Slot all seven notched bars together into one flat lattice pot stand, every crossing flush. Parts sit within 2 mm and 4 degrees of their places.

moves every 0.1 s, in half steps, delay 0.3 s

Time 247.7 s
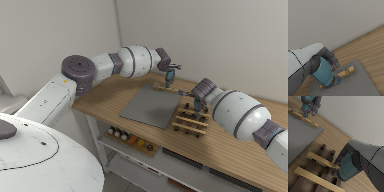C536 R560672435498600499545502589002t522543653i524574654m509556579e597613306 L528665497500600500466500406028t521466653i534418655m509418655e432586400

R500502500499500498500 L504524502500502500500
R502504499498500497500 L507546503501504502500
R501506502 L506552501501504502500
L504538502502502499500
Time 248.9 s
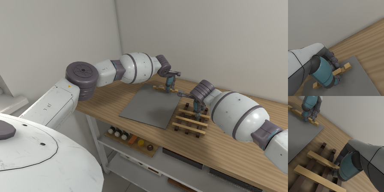C536 R560674435499600498545502589002t522543653i524574654m509556579e597614306 L528675498500600500464500407028t521466653i534418655m509418655e434592400

R500508500502500503500
R502506499
R502504499499500503500
hold
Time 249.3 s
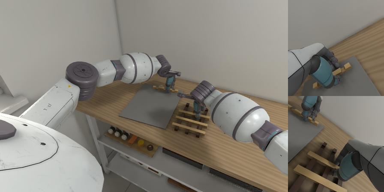C536 R560675435499600499545502589002t522543653i524574654m509556579e597614306 L528675498500600500464500407028t521466653i534418655m509418655e434592400

R500500500500500500500
hold
Rt501508498i501492498 Lt501499501i500502500m500502500
Rt500503499i500497499 L500502500t501496501i500506500m500505500
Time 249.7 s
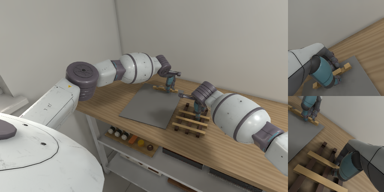C536 R560676435497600499545503589002t522543653i524574654m509556579e597615306 L528675498500600500464500407028t521466653i534418655m509418655e434592400

Rt500499500i500501500 L500504500t501492500i500509500m500508500
L500504500t500494500i500506500m500505500
Rt500499500i500501500 Lt500494500i500506500m500505500
Ri500501500 Lt500500499i500501500m500501500
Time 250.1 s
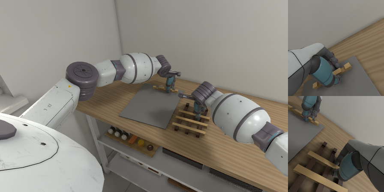C536 R560676435497600499545502589003t522542653i524575654m509556579e597615306 L528675498500600500464500407023t521464654i534421655m509421655e434592400

Rt501497500i500503500 Lt500495498i499503499m500502499
Rt500491500i499507500m500498503 Lt501490497i499505498m500504498
R501496502t500489500i498510500m500500505 L500496500t501487496i499506497m500505497
R500474500i498510500m500501508 L500474500i499506498e497482499
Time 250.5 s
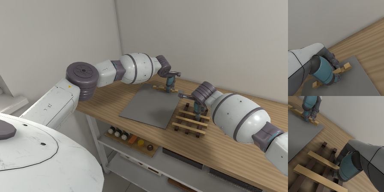C536 R560676435497600499545502589005t522541653i524577654m509556579e597615306 L528675498500600500464500407014t522460653i534426655m509425655e434593400

R498450501502500503500i499505500m500500508 L502446499499500498500m500506498e496468500
R498434508503504517500i500501500m500501505 L502426492491496489500t501489497e480466503
R498438515504508533500i500498500m500500503 L504426483479492478500i499507498e467478504
R499452524504512545500m500500503 L506442482472488466500e459494509
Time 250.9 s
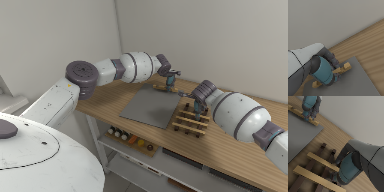C536 R560673435497600499545502589021t522531653i522587654m509556585e598614306 L529672498500600500464500407011t522458652i534427654m509426654e434591400

R499466529506514551500m500500502 L507458481466486460500e454508510
R498476532507514552500m500500502 L510470478465486458500e452518511
R499478529507514552500m500500502 L511470476464486457500e451522509
R498474527508516551500 L510466475464484457500
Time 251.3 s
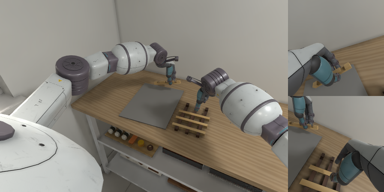C536 R558660439472596503549512586021t522530653i522587654m509555590e598612305 L531657494519597486470492405011t522458653i534427654m509426654e428586401

R498478527509516553500m500499501 L509468473464484457500
R496478528508514554500m500499501 L509468473464486457500
R495480529507514552500 L510470475463486455500
R493480530507514552500 L512472474463486455500e453540503
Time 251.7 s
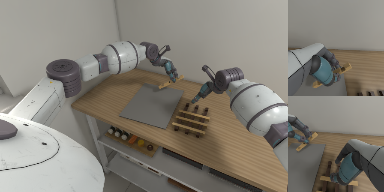C536 R556654446439579512551527582021t522530653i522586654m509555592e598618304 L534649488549581467476476406011t521458653i534427654m509426654e418590403

R492482529508516554500 L514474473464484457500
R491480527509516553500 L514470470464484457500
R491482524508514551500 L513474468464486457500
R490484525508512547500 L512476474466488460500
